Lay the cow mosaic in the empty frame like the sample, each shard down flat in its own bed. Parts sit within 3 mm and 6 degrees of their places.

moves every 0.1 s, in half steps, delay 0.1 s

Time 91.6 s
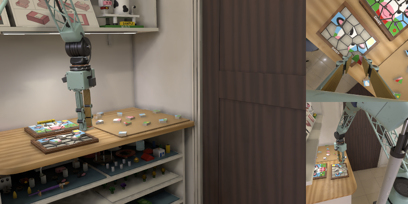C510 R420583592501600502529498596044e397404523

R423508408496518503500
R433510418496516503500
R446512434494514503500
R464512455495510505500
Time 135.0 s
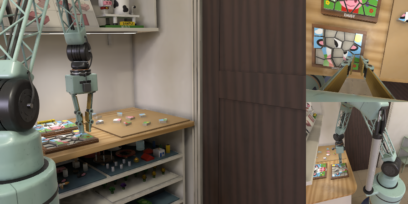C510 R424588602499600501580500560023e416399547

R528498603507504503503
R533500622509504503500
R536502628509504505500
R538500627511504504503
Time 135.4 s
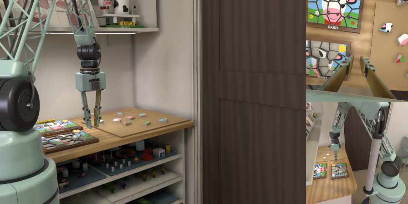C510 R430588626497600504582500557027e421406557

R540498627513504504505
R542498627515504504500
R544500628515504504503
R546500626515504504500
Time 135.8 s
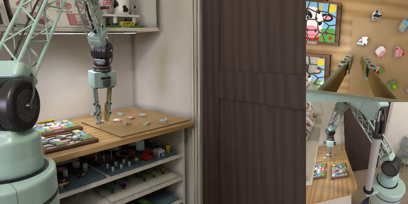C510 R439587652493599510584500555035e427416567

R546500624513504504503
R548500624515504504500
R550502625515506504503
R552500625515506504500
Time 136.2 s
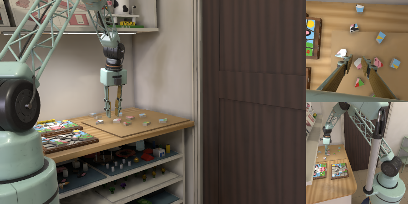C510 R449587678490598516585500552041e434429578

R552500625515504504503
R551500621515504504500
R551502619515504504503
R548502618515506504500
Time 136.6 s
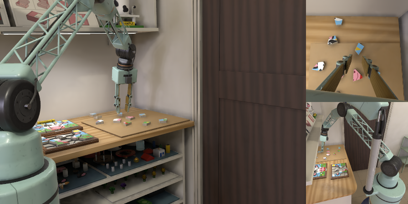C510 R462587707487597522587500550047e441445589

R547500618515506504503
R544500616515504504500
R540502613515504504500
R532502604515504504500
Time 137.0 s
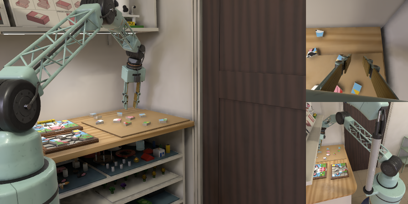C510 R470587728485595527588500548050e448467599

R521502598513504504505
R496500594513504504500
R467504593513504504500
R440502575513504502500
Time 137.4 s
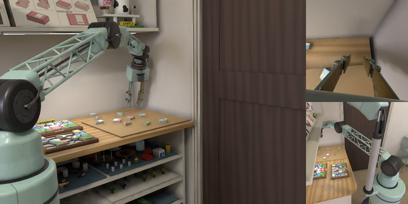C510 R469587747483593532589501546055e449493608

R426502553513504502500
R432498532511502502500
R456498516507502503500
R477500508
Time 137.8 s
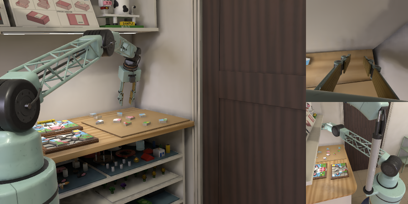C510 R457588754482592536590500544055e442494611

hold
R498498500502500500500
hold
hold
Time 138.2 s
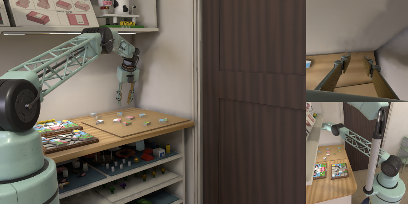C510 R456587755482591537590500544055e441492610

hold
hold
B498500500
B491500500
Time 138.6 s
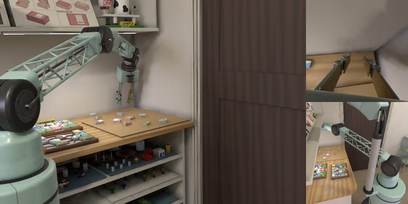C510 R456587754482591537590500544055e441492610

B479500500
B466500500
B456500500
B448501500
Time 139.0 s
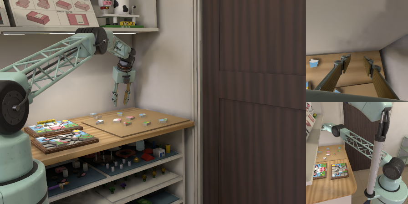C510 R446587746482591537590500544055e432492602

B442501500
B439500500
B439500500
B443500500
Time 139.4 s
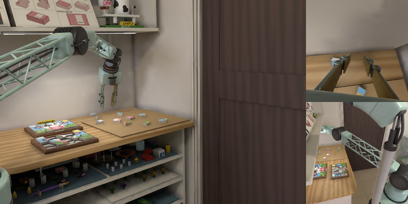C510 R426587731482591537590500544055e412492586

B450500500
B459501500
B470501501
B483500501
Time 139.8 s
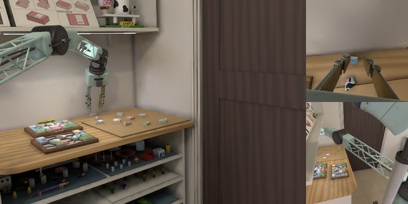C510 R411587719482591538590499544055e397491575

hold
hold
hold
hold
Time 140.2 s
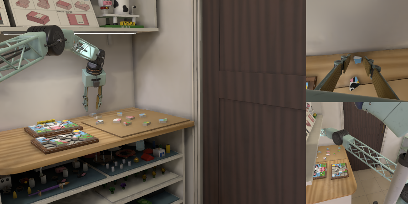C510 R410587719482591538590500544055e396491574

hold
R502514502500496500500
R505528503500494500500
R505540503
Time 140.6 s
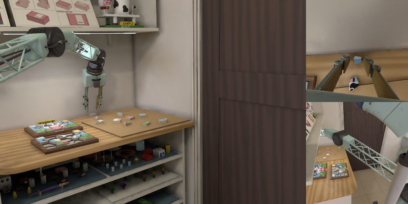C510 R411590719481591537589500546055e397495575

R500534500
R500520500
R500510500
hold
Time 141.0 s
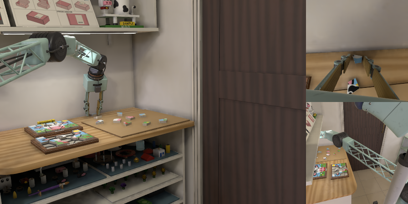C510 R411595719481591537589500546055e397498575

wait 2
R498500500500500500460
R500500500500500500460
R500500500500500500460
hold
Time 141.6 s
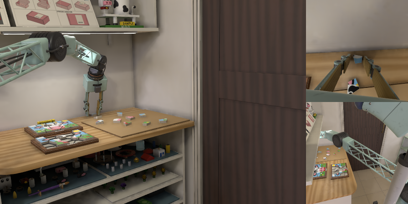C510 R411595719481591537589500546043e397497575

R500500500500500500460
R500506500500500500490
R500510500500500500490
R498510500500500500490
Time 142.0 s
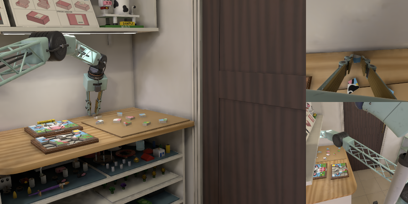C510 R411594719481591537589500546031e397496575

R498510500498500500490
hold
hold
hold
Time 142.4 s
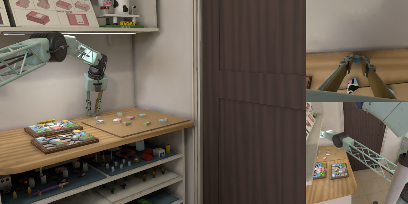C510 R411594719480591537589500546031e397498575

hold
R498486500
R500464498
R505462491500500498490
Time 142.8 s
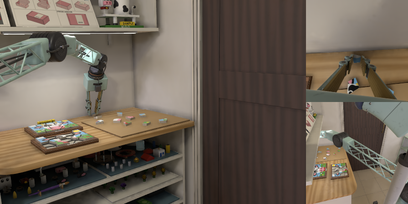C510 R411592719480591537589501546022e397496575

R511476484500500498478
R510488488
hold
hold
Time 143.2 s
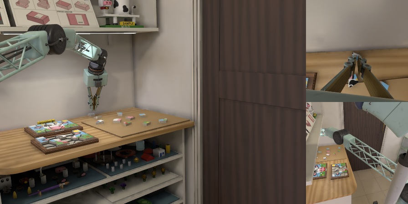C510 R412587716481591537589500546000e398490573

R500500500500500500500
hold
hold
R486508515
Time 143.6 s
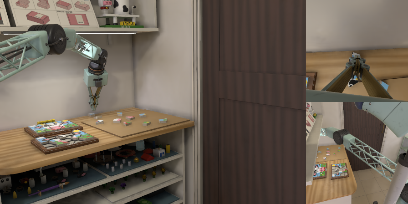C510 R412587717481591537589500546000e398490573

R474518529
R474526529
R485522519
R493514509
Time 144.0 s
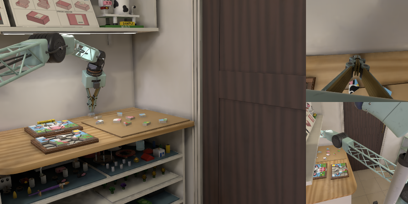C510 R408591721481591536589500546000e395502577

R499516504
R500512502
R502508500
R511504496
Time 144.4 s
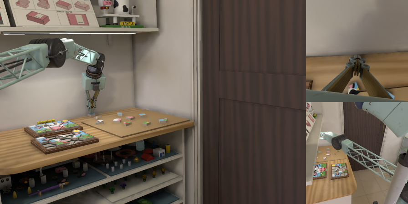C510 R408593722481591537589500546000e395503577

R527504489
R546504482
R559504478
R565504477
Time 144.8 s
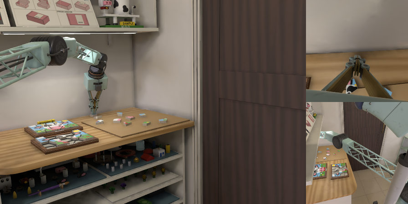C510 R414593719481591537589500546000e400500575

R569504474
R567504476
R561504477
R546504482
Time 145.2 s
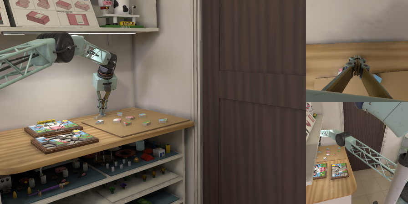C510 R428593714481591537589500546000e408498572

R531504489
R515504493
R508502497
R502492500
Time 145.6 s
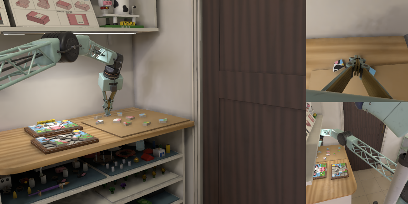C510 R434593712481591537589500546000e410498571

R500482500500500500540
R500474500500500500540
R500476500500500500540
R500486500500500500540
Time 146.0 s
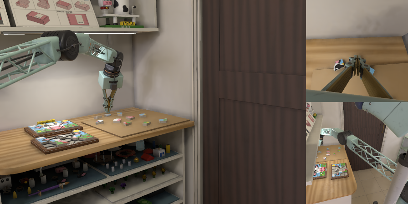C510 R434589712481591537589500546012e410496571

R500492500500500500536
hold
hold
hold
